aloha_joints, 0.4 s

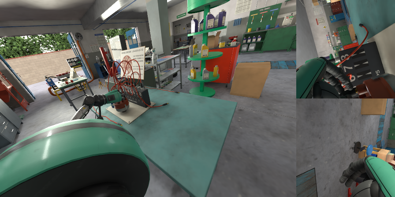R joints 153 76 -98 119 84 -98 -19, 448 -367 1144, 22 -68 -70, 77 56 -31, 24, tips 15 28 124, 23 66 125, 7 66 125, -10 40 66, -21 39 60. L joints -47 31 83 105 -74 40 70, 262 734 946, 48 77 -42, -87 49 -9, 6, tips 11 -35 124, 22 -54 124, 0 -58 125, -10 -43 56, -22 -42 51. Torso joints 169. Base. Head 59 22. Camera 148 77 1238, 38 80 -47, 84 -52 -19
[-0.812, 0.548, 1.443, 1.832, -1.283, 0.706, 1.218, 0.06, 0.011, -0.035, 0.124, 0.022, -0.054, 0.124, 0.000, -0.058, 0.125, -0.010, -0.043, 0.056, -0.022, -0.042, 0.051, 2.672, 1.334, -1.708, 2.080, 1.467, -1.716, -0.339, 0.25, 0.015, 0.028, 0.124, 0.023, 0.066, 0.125, 0.007, 0.066, 0.125, -0.010, 0.040, 0.066, -0.021, 0.039, 0.060, 0.169, 0.000, 0.000, 0.000, 1.029, 0.385]

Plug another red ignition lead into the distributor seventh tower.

[-0.802, 0.558, 1.426, 1.804, -1.271, 0.715, 1.217, 0.00, 0.019, -0.066, 0.109, 0.020, -0.042, 0.119, 0.005, -0.039, 0.114, -0.010, -0.044, 0.055, -0.022, -0.042, 0.051, 2.672, 1.326, -1.707, 2.078, 1.468, -1.718, -0.335, 0.25, 0.015, 0.028, 0.124, 0.023, 0.066, 0.125, 0.007, 0.066, 0.125, -0.010, 0.040, 0.066, -0.021, 0.039, 0.060, 0.169, 0.000, 0.000, 0.000, 1.028, 0.385]
